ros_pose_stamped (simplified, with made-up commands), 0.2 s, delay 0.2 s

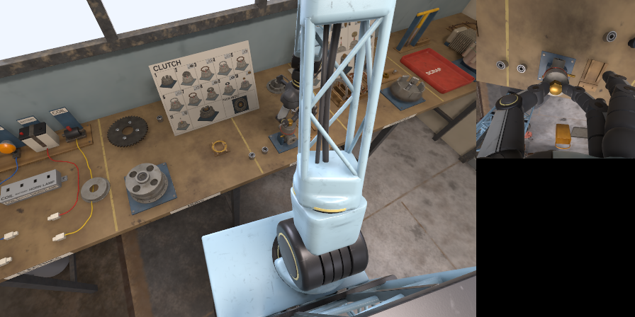R 542 -180 138, 0 0 -100, 31 -95 0, 19, tips 0 -22 176, 30 95 176, 0 20 178, -30 96 176. Camera 7 184 835, 51 -15 -85, -28 -96 0
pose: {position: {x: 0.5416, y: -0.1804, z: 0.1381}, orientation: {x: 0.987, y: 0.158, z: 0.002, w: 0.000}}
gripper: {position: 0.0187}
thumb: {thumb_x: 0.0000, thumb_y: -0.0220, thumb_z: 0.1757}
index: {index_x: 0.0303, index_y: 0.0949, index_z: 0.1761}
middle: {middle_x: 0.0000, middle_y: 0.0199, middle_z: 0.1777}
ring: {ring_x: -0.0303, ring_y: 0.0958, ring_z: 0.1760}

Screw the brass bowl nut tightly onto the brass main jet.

pose: {position: {x: 0.5403, y: -0.1814, z: 0.1380}, orientation: {x: 0.970, y: -0.243, z: 0.002, w: 0.000}}
gripper: {position: 0.0041}
thumb: {thumb_x: 0.0000, thumb_y: -0.0112, thumb_z: 0.1721}
index: {index_x: 0.0303, index_y: 0.0950, index_z: 0.1760}
middle: {middle_x: 0.0000, middle_y: 0.0030, middle_z: 0.1715}
ring: {ring_x: -0.0303, ring_y: 0.0947, ring_z: 0.1758}
